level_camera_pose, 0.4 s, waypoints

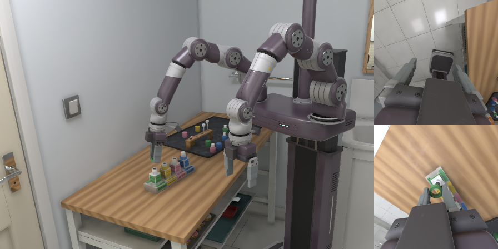R -163 598 1335, -15 99 -7, -42 0 91, 33. L 146 530 1005, 0 100 0, -58 0 82, 94. Base. Camera 742, -2 32 95, 100 5 0
R459649584485599493458500591033 L537633501500600500442500582094 B500500500

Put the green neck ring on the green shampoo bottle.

R459655585485599493458500591027
